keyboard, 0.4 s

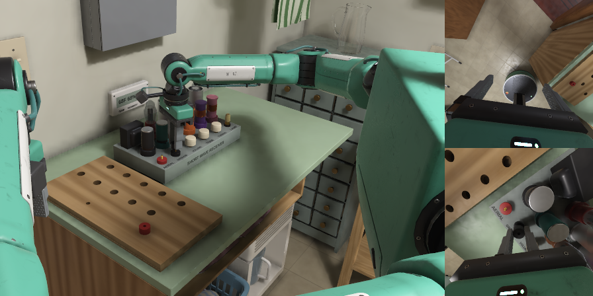R -92 582 1067, 0 100 0, -52 0 85, 25. L -250 407 460, 0 100 0, 14 0 99, 110. Base. Camera 1572, 3 49 87, 100 -6 0

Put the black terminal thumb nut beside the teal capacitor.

R> f8 x25
